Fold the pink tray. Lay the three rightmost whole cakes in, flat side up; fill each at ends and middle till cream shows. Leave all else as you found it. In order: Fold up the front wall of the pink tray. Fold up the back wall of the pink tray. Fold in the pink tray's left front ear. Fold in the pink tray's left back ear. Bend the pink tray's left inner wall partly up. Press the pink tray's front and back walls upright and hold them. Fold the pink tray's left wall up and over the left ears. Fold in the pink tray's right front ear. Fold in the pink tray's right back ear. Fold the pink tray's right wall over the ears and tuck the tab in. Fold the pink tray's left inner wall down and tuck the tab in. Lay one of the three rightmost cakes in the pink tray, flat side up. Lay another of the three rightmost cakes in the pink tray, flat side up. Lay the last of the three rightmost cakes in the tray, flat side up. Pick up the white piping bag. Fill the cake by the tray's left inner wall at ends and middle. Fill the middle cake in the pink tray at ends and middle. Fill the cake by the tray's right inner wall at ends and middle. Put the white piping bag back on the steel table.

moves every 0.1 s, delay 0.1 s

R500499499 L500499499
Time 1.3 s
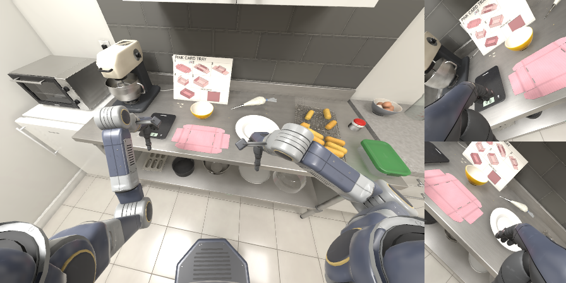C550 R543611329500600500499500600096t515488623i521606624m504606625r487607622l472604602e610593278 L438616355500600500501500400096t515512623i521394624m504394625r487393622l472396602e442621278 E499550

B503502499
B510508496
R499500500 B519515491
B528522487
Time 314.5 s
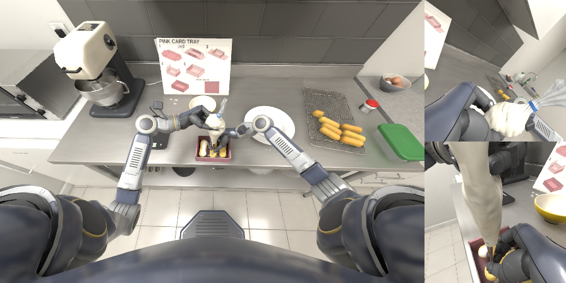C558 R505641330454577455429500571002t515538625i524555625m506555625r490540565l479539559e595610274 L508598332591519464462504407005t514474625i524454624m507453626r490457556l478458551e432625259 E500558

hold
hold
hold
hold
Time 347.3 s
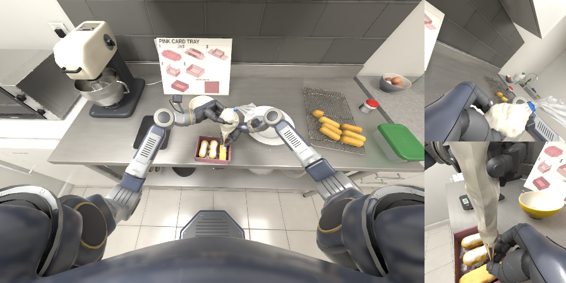C558 R518641337454577455429500571002t515538625i524555625m506555625r490540565l479539559e597608275 L520599340591519464462504407006t514474625i524453625m506453625r490458560l479459555e430622270 E500558

R500500504 L499499504
R500499503 L500499503
R500499501 L500499501
R500498500 L500497500
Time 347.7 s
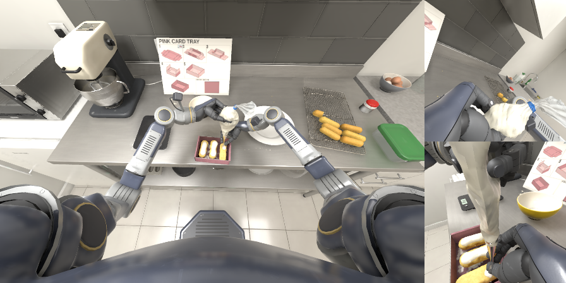C558 R518641339454577455429500571002t515538625i524555625m506555625r490540565l479539559e597608277 L520599342591519463462504407006t514474625i524453625m506453625r490458560l479459555e430621271 E500558

R499495499 L500495499
R499492499 L499492498
R500489499 L499489498
R500486499 L499486499
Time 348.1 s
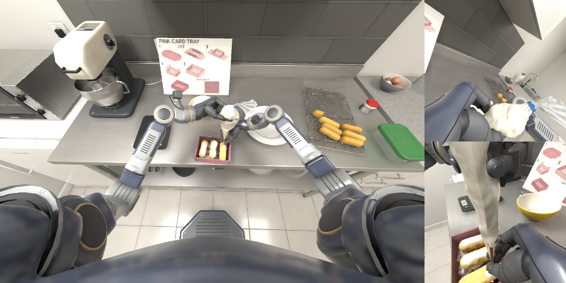C558 R518639339454576455429500571002t515538625i524555625m506555625r490540565l479539559e597607277 L520596342591519464462504407006t514474625i524453625m506453625r490458560l479459555e430621272 E500558

R500485499e505493505 L500485499
R500486499 L500486499
R500489499 L500488499
R499493499 L499493498
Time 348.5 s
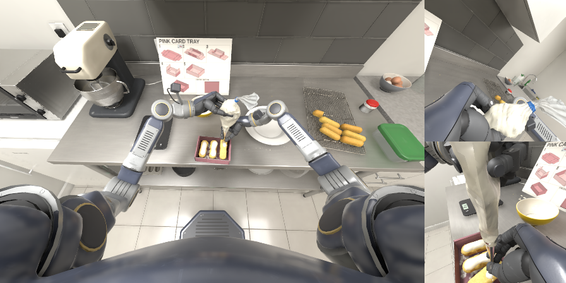C558 R518633339454577455430500571002t515538625i524555625m506555625r490540565l479539559e599605278 L520590342591519464462504407006t514474625i524453625m506453625r490458560l479459555e429619275 E500558

hold
hold
hold
hold
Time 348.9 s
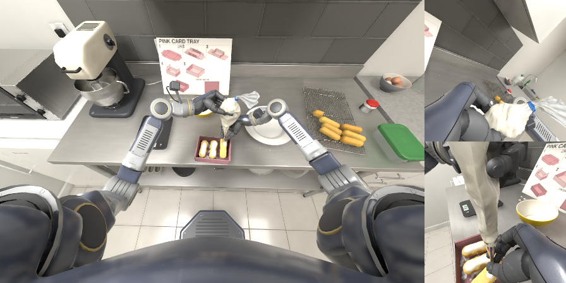C558 R518631339454577455429500571002t515538625i524555625m506555625r490540565l479539559e599604279 L520590342591519464462504407006t514474625i524453625m506453625r490458560l479459555e428619276 E500558

hold
hold
hold
L500499499
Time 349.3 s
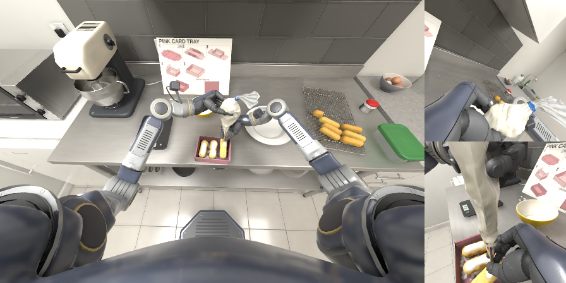C558 R518632339454577455429500571002t515538625i524555625m506555625r490540565l479539559e599604279 L520590342591519464462504407006t514474625i524453625m506453625r490458560l479459555e428619276 E500558

hold
R500501499 L500500499
R500505499 L500504499
R500509498 L499509498
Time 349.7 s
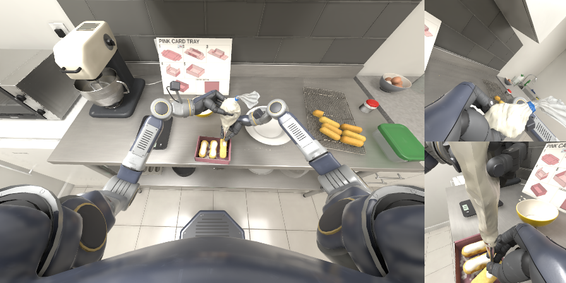C558 R518632340454576455429500571002t515538625i524555625m506555625r490540565l479539559e599604279 L520590342591519464462504407006t514474625i524453625m506453625r490458560l479459555e428619276 E500558

R500513498 L499513498
R500515499 L499515499
R499513499 L500514499
R499510499 L500510499
